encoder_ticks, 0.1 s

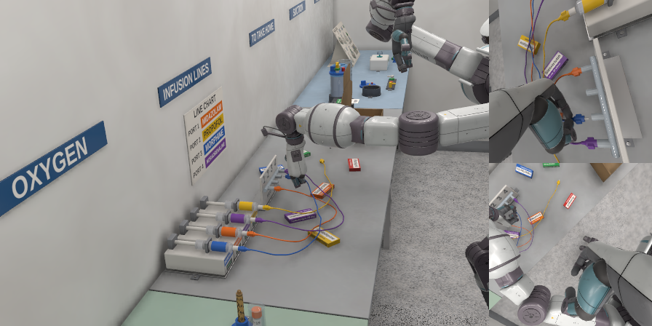R joints 147 47 -75 120 -50 86 6, 500 -10 488, 14 85 -50, -20 -47 -86, 16, tips 24 33 133, 26 83 135, 9 55 93. L joints 116 7 -89 54 95 -93 134, 864 -111 75, -15 -63 -76, 6 -78 63, 0, tips 24 -46 133, 28 -66 136, 9 -55 84. Torso joints 410. Base. Camera 1225 1721 907, -9 -92 -38, -99 12 -7
3726,2586,1196,3409,1480,3030,2112,16,24,33,133,26,83,135,9,55,93,3368,2132,1036,2665,3129,987,3575,0,24,-46,133,28,-66,136,9,-55,84,410,0,0,2048

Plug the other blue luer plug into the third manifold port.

3726,2586,1197,3409,1480,3029,2113,16,24,33,133,26,83,135,9,55,93,3368,2123,1035,2648,3130,980,3569,0,24,-49,131,28,-64,134,9,-55,83,410,0,0,2048
